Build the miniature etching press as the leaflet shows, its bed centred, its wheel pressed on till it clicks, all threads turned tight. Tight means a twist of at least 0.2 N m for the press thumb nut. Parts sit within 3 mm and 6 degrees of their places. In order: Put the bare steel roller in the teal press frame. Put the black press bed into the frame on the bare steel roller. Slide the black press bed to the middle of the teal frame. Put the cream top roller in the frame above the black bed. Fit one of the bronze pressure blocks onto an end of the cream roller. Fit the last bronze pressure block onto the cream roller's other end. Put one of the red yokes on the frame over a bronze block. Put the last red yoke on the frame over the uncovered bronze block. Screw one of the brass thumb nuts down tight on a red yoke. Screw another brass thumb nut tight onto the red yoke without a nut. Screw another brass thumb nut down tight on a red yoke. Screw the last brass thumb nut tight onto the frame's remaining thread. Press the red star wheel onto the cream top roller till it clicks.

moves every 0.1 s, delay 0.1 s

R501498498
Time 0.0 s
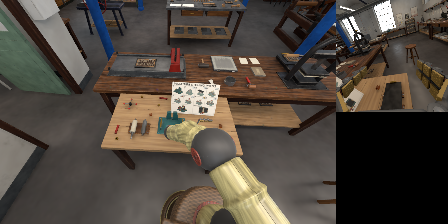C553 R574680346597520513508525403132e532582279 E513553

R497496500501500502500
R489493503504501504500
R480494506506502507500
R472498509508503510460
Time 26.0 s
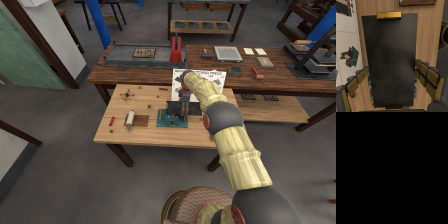C554 R530689399500600500496500400123e544582301 E513553

R501502499
R501502498
R500502498
R500502498
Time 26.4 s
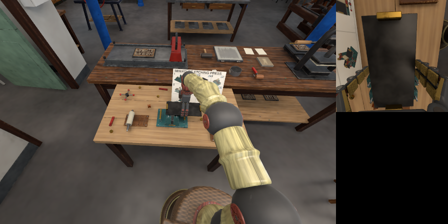C554 R530691399500600500496500400123e544583302 E513553

R501502499
R501502499
R501502499
R501500498
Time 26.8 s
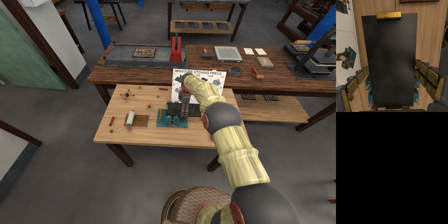C554 R530694399500600500496500400123e544584302 E513553

Re499516502
Re499516502
Re499514503
hold
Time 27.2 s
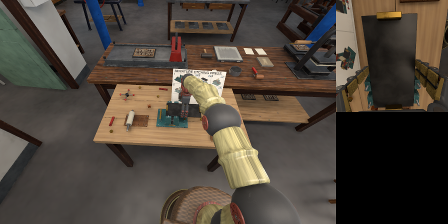C554 R530694399500600500496500400123e544586302 E513553

Re499511504
Re499511504
Re499511504
R500502498
R500512499500500499500
R500522499
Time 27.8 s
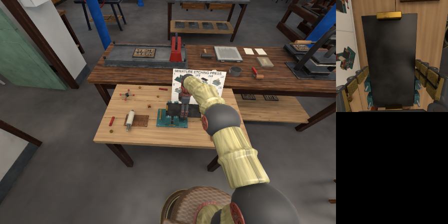C554 R530697400500600500496500400123e543587303 E513553

R500525499
R501521498
R501514498
R501506498
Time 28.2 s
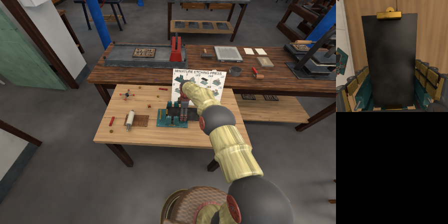C554 R530708399501600499496499400123e543592305 E513553

hold
hold
R501499498500499500510
Re499513503
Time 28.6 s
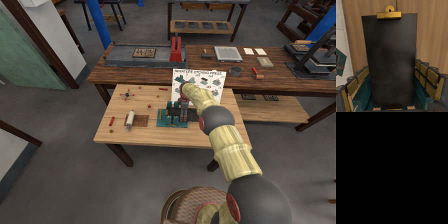C554 R530708400501600500496500400123e543592306 E513553

Re500513503
hold
hold
hold
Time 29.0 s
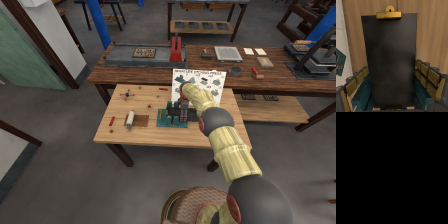C554 R530709399501600500497500400131e543594305 E513553

hold
hold
R507498499
R518498498
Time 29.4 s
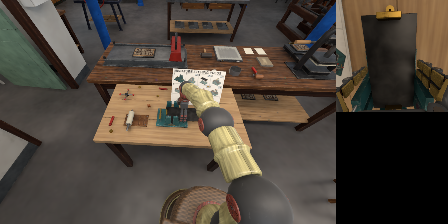C554 R531708400501600500497500400132e544594305 E513553

R530499497
R538499497
R537500497500501500500
R528500497
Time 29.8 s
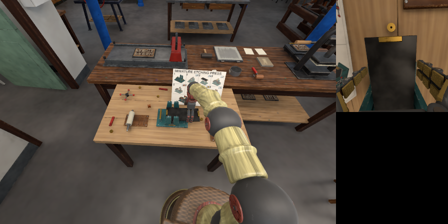C554 R545709399500600500496500400132e550593305 E513553

R517499498
hold
hold
R500498498500500500460
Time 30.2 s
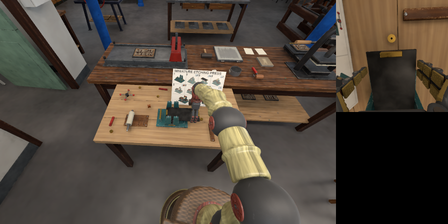C554 R549709399501600500496500400132e551592305 E513553

R501498498500500500460
R501498499500500500460
hold
hold
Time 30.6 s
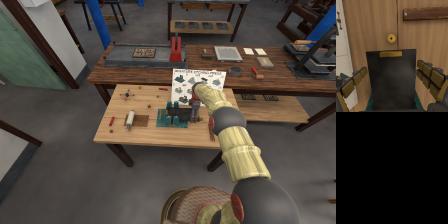C554 R549709399501600499496499400131e551593305 E513553

Re499507501
R501498498500500500460
R501498499501500500490
R501498498501500500490
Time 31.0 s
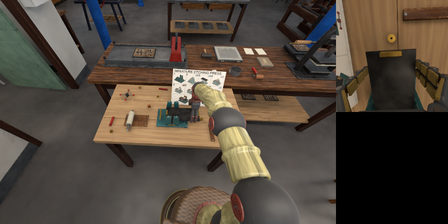C554 R550709399501600500496500400124e551593305 E513553

R501498498500500500490
R499499499
R490499499
R479499500
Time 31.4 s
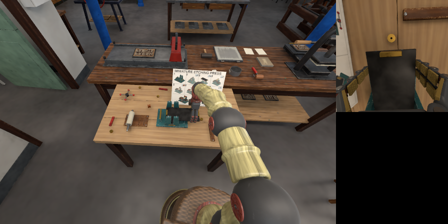C554 R548709399501600499496499400123e550593305 E513553

R471499500
R469499500
R471499499
R476499500
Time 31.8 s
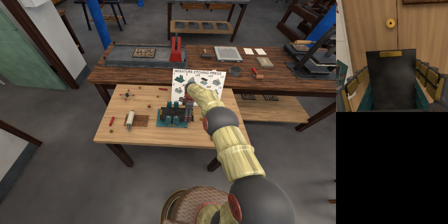C554 R535709400501600499496499400123e545593306 E513553

R483499500
R489499499
hold
R499499498
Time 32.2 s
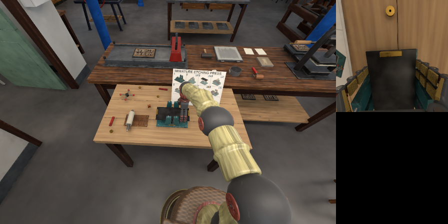C554 R530709400501600499496500400123e543594306 E513553

hold
hold
R501499499500500500510
hold
hold
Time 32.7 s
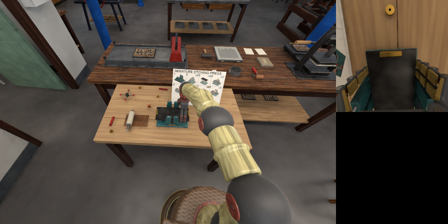C554 R530709400501600500496500400123e543594306 E513553

Re500508501
hold
hold
hold
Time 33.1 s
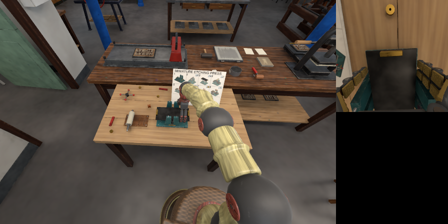C554 R530710400501600499496500400132e543594306 E513553

hold
hold
hold
hold
hold
